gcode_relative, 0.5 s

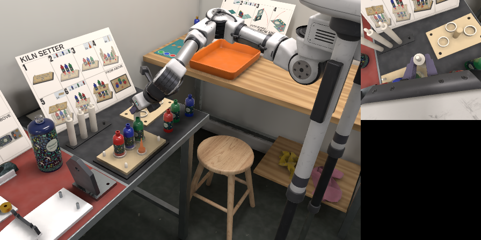R 659 372 919, 67 1 -74, 2 -100 0, 23. Camera -136 999 1564, 56 -60 -57, -72 -69 3

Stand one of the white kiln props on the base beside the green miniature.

G91 G1 X0.3 Y0.1 Z-12.2 A0.0 B0.0 C0.0 S0.0
